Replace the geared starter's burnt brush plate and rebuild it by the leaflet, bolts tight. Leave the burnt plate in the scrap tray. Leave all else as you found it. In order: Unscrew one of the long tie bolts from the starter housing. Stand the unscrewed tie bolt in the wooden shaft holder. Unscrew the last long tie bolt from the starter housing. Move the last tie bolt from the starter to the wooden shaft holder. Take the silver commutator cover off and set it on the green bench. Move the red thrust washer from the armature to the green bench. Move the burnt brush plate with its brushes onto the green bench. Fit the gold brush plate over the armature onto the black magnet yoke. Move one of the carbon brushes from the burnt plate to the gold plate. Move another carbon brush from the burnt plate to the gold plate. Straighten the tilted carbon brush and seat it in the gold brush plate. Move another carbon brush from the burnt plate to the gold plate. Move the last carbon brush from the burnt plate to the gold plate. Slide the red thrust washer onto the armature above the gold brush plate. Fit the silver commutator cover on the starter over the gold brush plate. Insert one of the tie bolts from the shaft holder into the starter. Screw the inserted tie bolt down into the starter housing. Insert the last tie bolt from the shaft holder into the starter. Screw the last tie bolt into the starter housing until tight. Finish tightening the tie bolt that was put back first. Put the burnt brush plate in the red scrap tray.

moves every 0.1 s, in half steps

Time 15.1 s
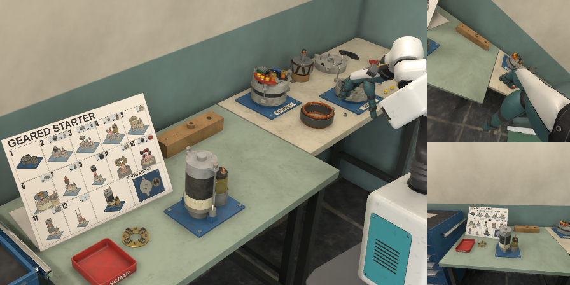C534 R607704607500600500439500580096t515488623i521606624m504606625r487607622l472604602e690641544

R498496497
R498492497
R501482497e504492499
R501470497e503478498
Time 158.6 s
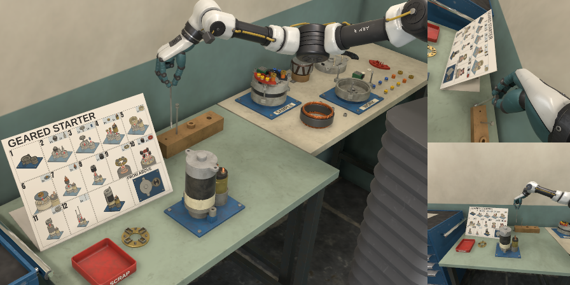C534 R476706634501600499402500481003t515538625i524556626m506556626r490541560l478540554e578675642

R479538558503526501500
R484530547501522502500r500501499
R489524537501520502500
R493520525501516502500i500497499m500497498
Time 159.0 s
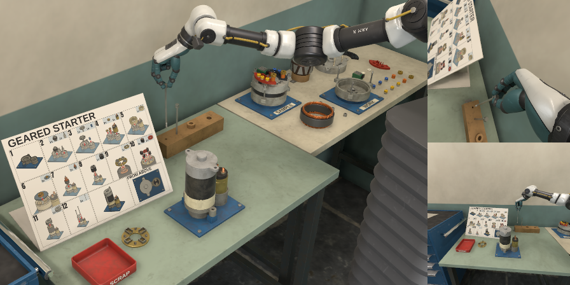C534 R472713644500600500400500496003t515538625i524556626m506556626r490542559l478540554e576675639

R497520509500510500500t501506498
R501516502r500500501
Ri499497499
Rl500500501
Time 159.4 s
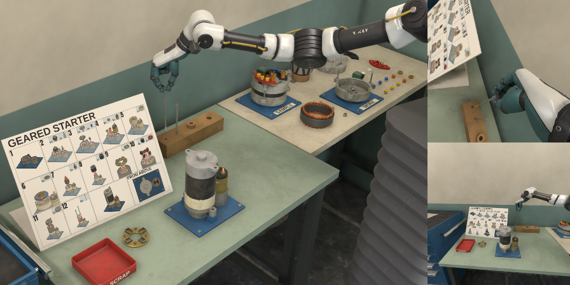C534 R471716645500600499400500499003t515538625i524556626m507556625r490542560l478540554e575676637

hold
hold
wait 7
R506496498
hold
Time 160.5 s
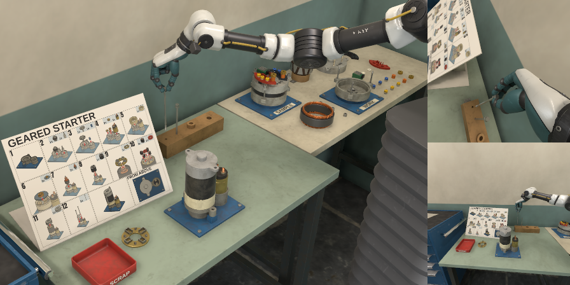C534 R472716644500600499400500499003t515538625i524556626m507556625r490542560l478540555e576676637

hold
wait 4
R503502498
R504512495
R504520492
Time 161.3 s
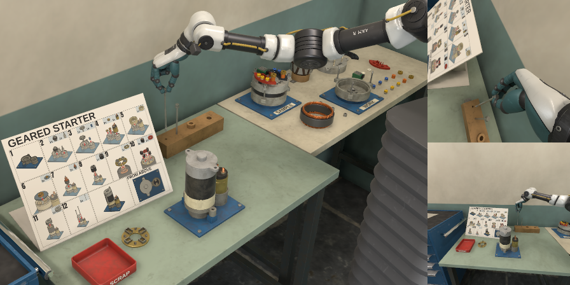C534 R472718644500600500400500499003t515538625i524556626m507556625r490542560l478540555e576677636

R504522492
R505520494
R505518497
R503514498
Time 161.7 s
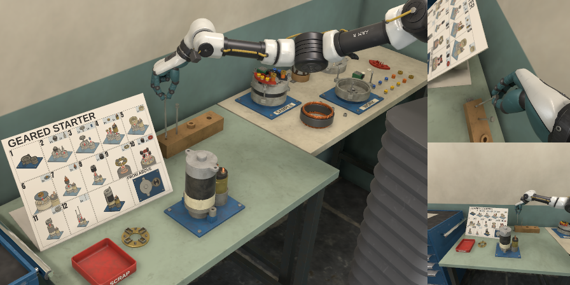C534 R472723643500600499400500499003t515538625i524556626m507556625r490542560l478540555e576679635

R503510498
R503504498
hold
hold
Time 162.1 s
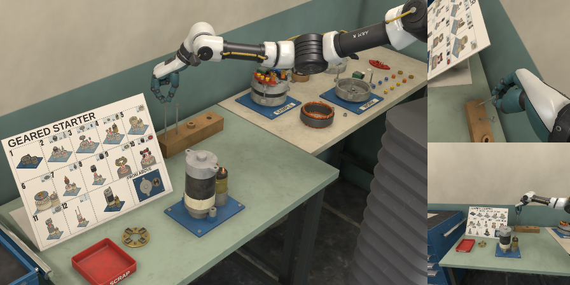C534 R472725643500600499400500499003t515538625i524556626m507556625r490542560l478540555e576679634

hold
R504498499
R506502501
R506506501
R506506501
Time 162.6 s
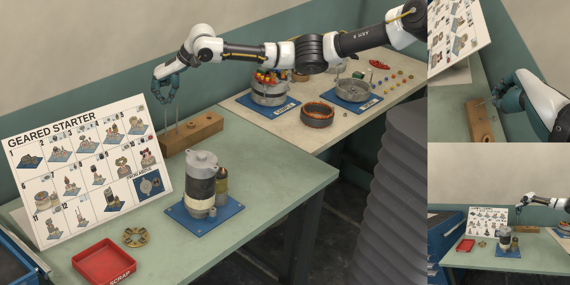C534 R472727644500600499400500499003t515538625i524556626m507556625r490542560l478540555e576680634

R506506501499500503500
R506506501498500504500
R506506501i499496498m500498499l501500500
R507508503498500501500
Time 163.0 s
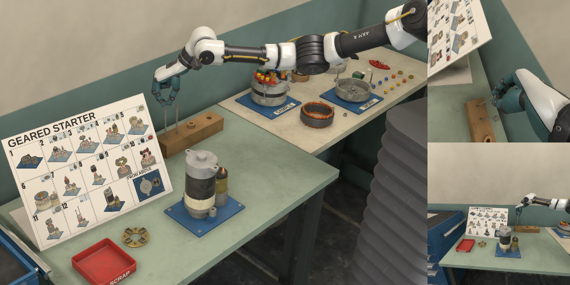C534 R472729644499600498400499499003t515538625i524556625m507556625r490542560l478540555e577680635

R508508502497500502500
R507506503
R506506501
R504508499
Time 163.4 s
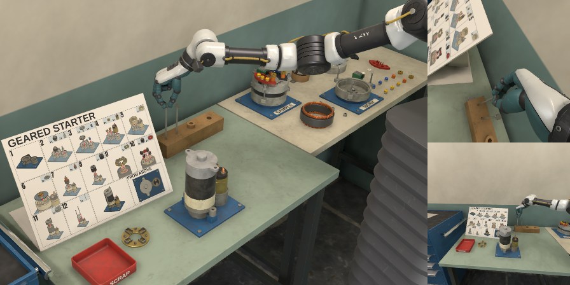C534 R473731645498600497400498499003t515538625i524556625m507557625r490542560l479540555e578681636

R505508497
R503508498
R504508499
R504508499
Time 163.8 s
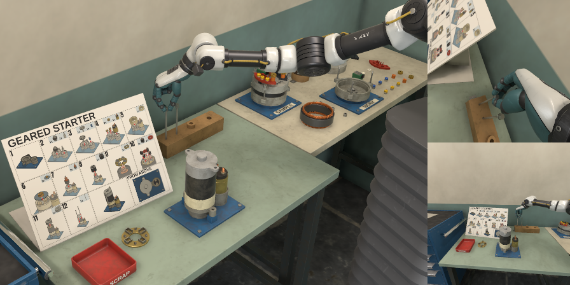C534 R473734645498600497400498499003t515538625i524556625m507556625r490542560l479540555e578681635

R504506499
R503504498498500501500
R503500498
hold
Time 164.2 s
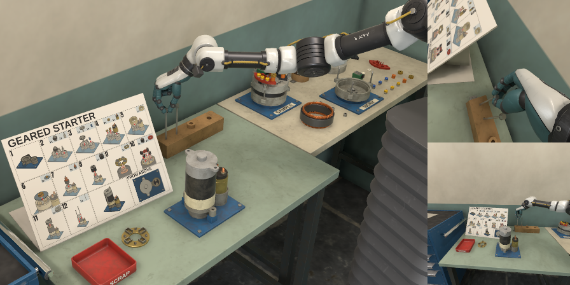C534 R473735645497600496400497499003t515538625i524556625m507556625r490542560l479540555e578682634

R504496499
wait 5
Rt501504499i499497499
Rt500501500i500499500m500499500
Rt500499500i500501500m500501500
Rt500497500i500504500m500504500
Rt500494500i500506500m500506500
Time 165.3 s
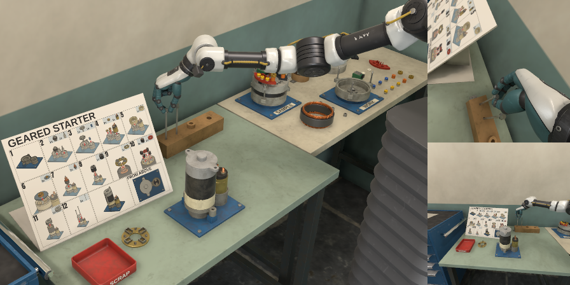C534 R473735645497600496400497499007t515536625i525558625m507559625r490542560l479540555e578682634

Rt500485500i500516500m500516500r500500502l500500502
Rt500487500i499513500m500512500l500498503
Rt500492500i499508500m500507500
Ri499501500r500500502l500499503
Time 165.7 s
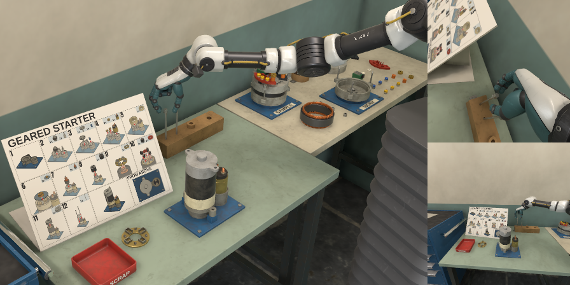C534 R473735645497600496400497499033t515524625i524571625m507571625r490542562l478539558e578682634

Rr500500502
R504494499502500499500
R503488498505500497500r500499501
R502480496507500495500r500499501
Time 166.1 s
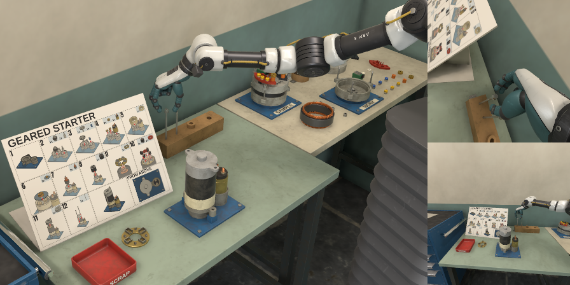C534 R473734645499600498400499499032t515523625i524571625m507571625r490541564l478539559e577682634

R504472495506500498500
R506468491r500499501
R511470480502498499500
R513470462500496500500
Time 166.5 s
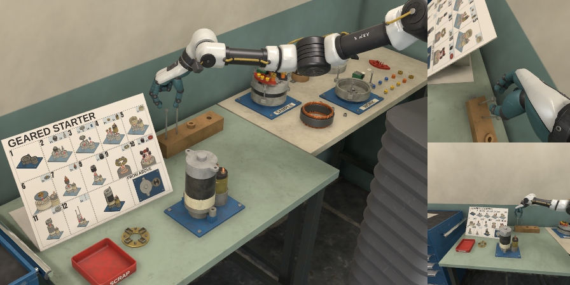C534 R474729642500600500400500498032t515523625i524571625m507571625r490540565l478539559e578681635

R519470443500494500500r500500501
R523468428500494500500
R529466412500494500500
R534466401500494500500
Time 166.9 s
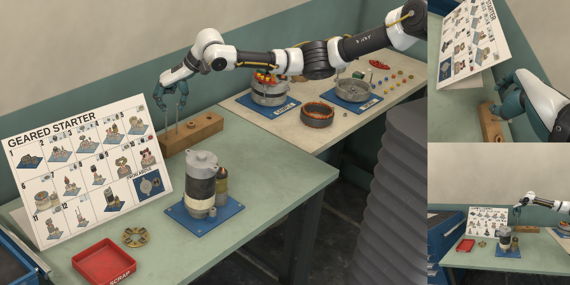C534 R478723627499600501400499494032t515523625i524571625m507571625r490540566l478539559e582685636

R538470396
R542476396499496498500
R545484396
R548490397
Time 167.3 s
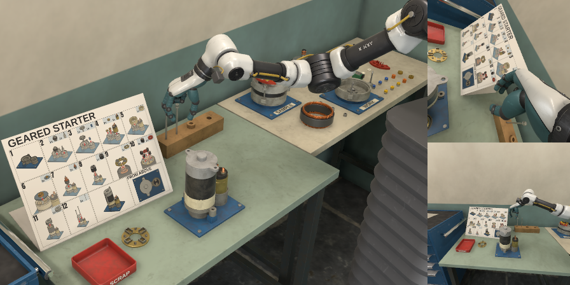C534 R486719606500600500400500492032t515523625i524571625m507571625r490540566l478539559e585692630

R550494396500502500500
R548496397500504500500
R542494403500504500500
R537494409499506498500
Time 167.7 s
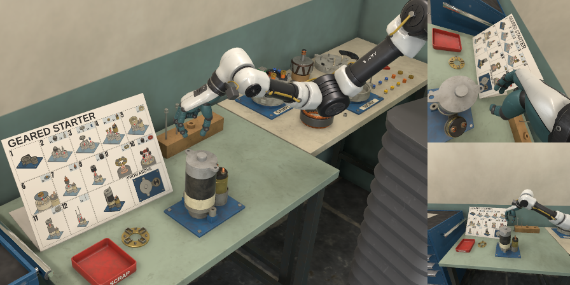C534 R495719586500600501400500494032t515523625i524571625m507571625r490540566l478539559e589701615

R531494418500506500500
R527494430500506500500
R522494444500504500500
R515494455500504500500
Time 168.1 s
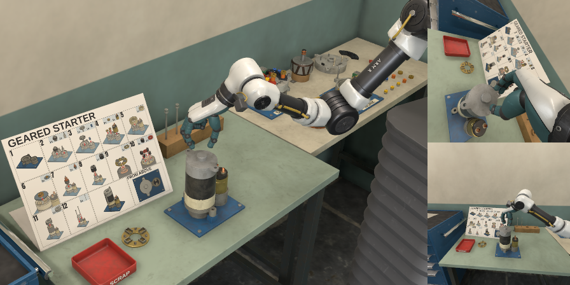C534 R500718572499600500400499498032t515523625i524571625m507571625r490540566l478539559e592705598

R512502472
R507508485500502500500
R504506495
hold
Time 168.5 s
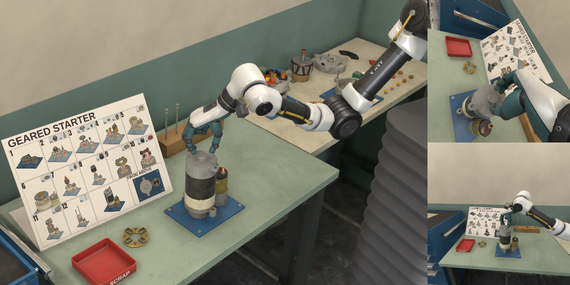C534 R501720569500600500400500500032t515523625i524571625m507571625r490540566l478539559e593706594

hold
hold
R502504499
R502512499499500498500
R503516501
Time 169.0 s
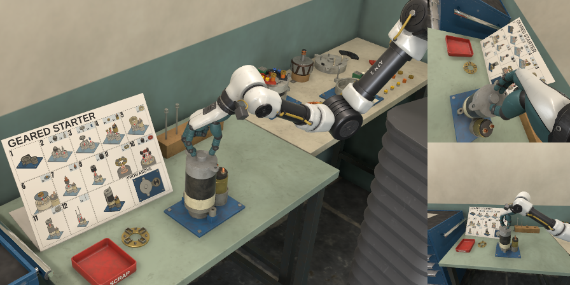C534 R501722569500600500400500499032t515523625i524571625m507571625r490540566l478539559e594706594

R503514501500500500500
R503510501
R503506498
hold
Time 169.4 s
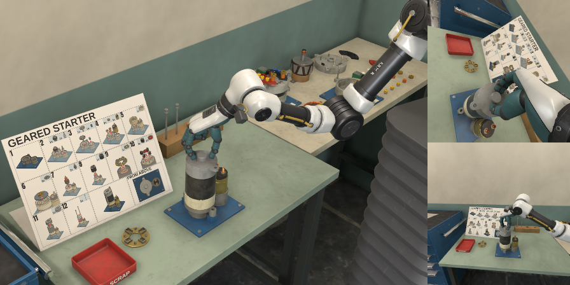C534 R501724569500600500400500499032t515523625i524571625m507571625r490540566l478539559e595707594

hold
hold
Rt500507500i500495500m500495500
hold
Rt500507500i500495500m500495500
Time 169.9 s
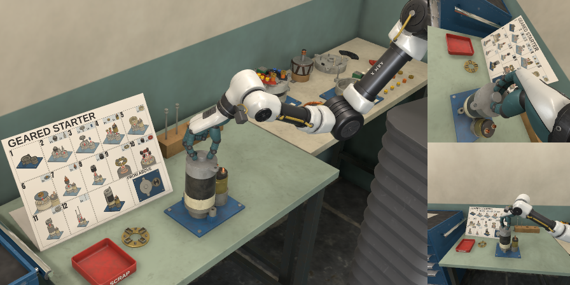C534 R501725569500600500400500499023t515529625i524566625m507566625r490540566l478539559e595707594

Rt500506500i500495500m500495500
Rt500501499i500495500m500494500
Rt500504498i500499499m500498499
Rt501510497i499497499m499497498r500500498l501500499
Rt502517495i499496498m499496497r500500497l501500497
Rt502517495i499494498m499494497
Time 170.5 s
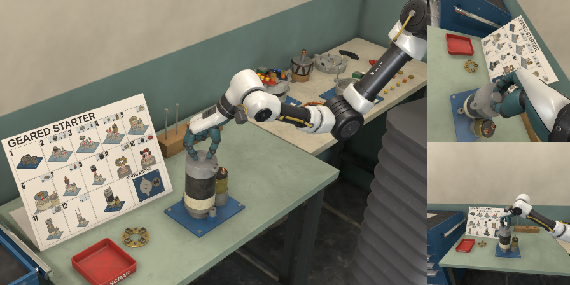C534 R501725569500600500400500499019t515531624i523565625m506565625r490540565l479539558e595707594

Rt501515496i499493498r500500497
Rm500493498r500500497l501501497
hold
Ri499492498r500500497
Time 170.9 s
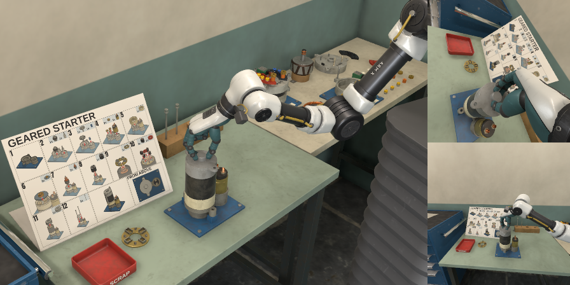C534 R501725569500600500400500499018t515532624i523565625m506565625r490540561l479540554e595707594

Rm500493497r500500497l500500498
hold
R502492499
R502482499i499493498r500501498l500501498
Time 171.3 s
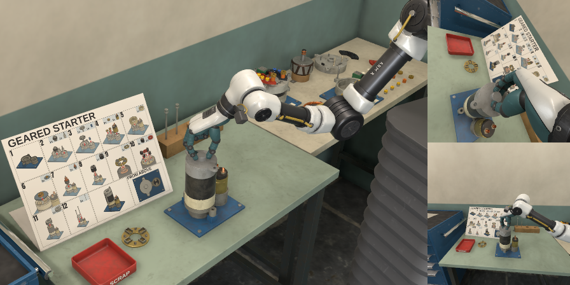C534 R501724569500600500400500499018t515531625i524564625m506564625r490540558l479540553e595707594

R503468501
R503454501
R503448501r499501499l500501499
R503450501
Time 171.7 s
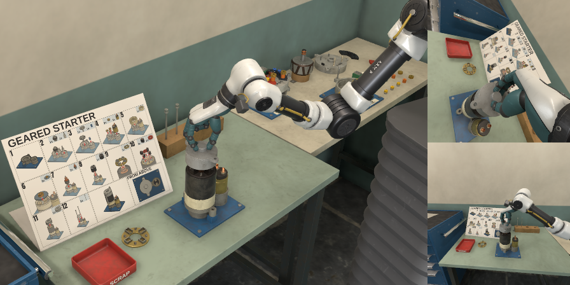C534 R501716569500600500400500499018t515531625i524564625m506564625r490541557l478541551e592705594

R503458505
R505468518r500502499
R505474535500498500500
R506480559500496500500
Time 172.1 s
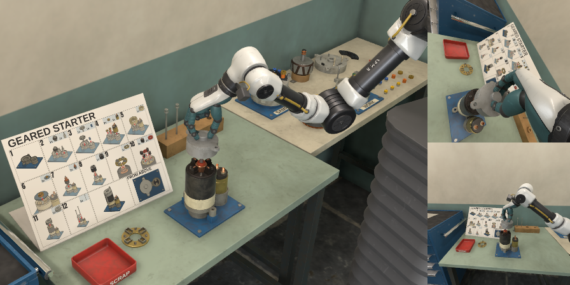C534 R501711574500600500400500498018t515531625i524564625m506564625r490543556l478542551e590704597

R508484575500496500500
R506492586500494500500
R505502589500492500500
R502522584500490500500
